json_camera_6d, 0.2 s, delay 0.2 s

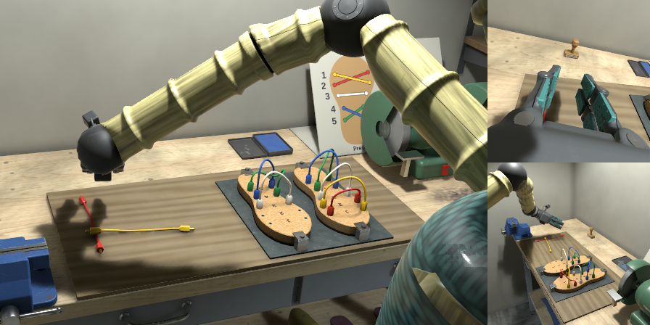R -292 -4 1438, -19 8 98, 98 -2 19, 40. Camera 1652, 8 -89 -46
{"arm": {"position": [-0.292, -0.004, 1.438], "rotation": [-0.031, -0.997, 0.077, 0.981, -0.016, 0.195], "gripper": 0.040}}

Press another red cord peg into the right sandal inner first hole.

{"arm": {"position": [-0.334, 0.042, 1.459], "rotation": [-0.124, -0.989, -0.075, 0.887, -0.144, 0.438], "gripper": 0.040}}
